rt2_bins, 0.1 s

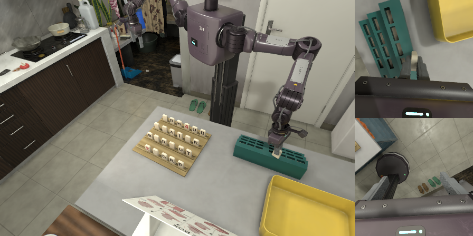R 353 -369 390, 0 0 -100, 0 -100 0, 110. L 163 645 151, -3 20 -98, 99 16 0, 11. Base. Camera 825 894 943, -36 -63 -69, -83 55 -6

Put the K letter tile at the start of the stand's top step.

0 128 128 128 128 128 128 0 114 143 127 128 128 144 255 128 128 128
